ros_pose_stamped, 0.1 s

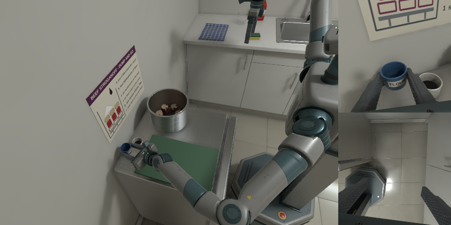R 450 -354 343, 0 0 -100, 0 -100 0, 128. L 811 514 78, 93 -9 -36, -9 -100 0, 55. Base. Camera 283 869 939, 38 -57 -73, -88 -47 -9
right_pose: {position: {x: 0.4501, y: -0.3535, z: 0.3432}, orientation: {x: -1.000, y: 0.001, z: 0.000, w: 0.000}}
right_gripper: {position: 0.1280}
left_pose: {position: {x: 0.8112, y: 0.5137, z: 0.0779}, orientation: {x: 0.825, y: -0.037, z: 0.564, w: 0.026}}
left_gripper: {position: 0.0545}
base: {forward: 0.0000, left: 0.0000, turn_left: 0.000}

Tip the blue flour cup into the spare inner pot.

right_pose: {position: {x: 0.4501, y: -0.3535, z: 0.3431}, orientation: {x: -1.000, y: 0.001, z: 0.000, w: 0.000}}
left_pose: {position: {x: 0.8152, y: 0.5360, z: 0.0375}, orientation: {x: 0.825, y: -0.029, z: 0.565, w: 0.017}}
left_gripper: {position: 0.0499}
base: {forward: 0.0001, left: -0.0001, turn_left: 0.000}
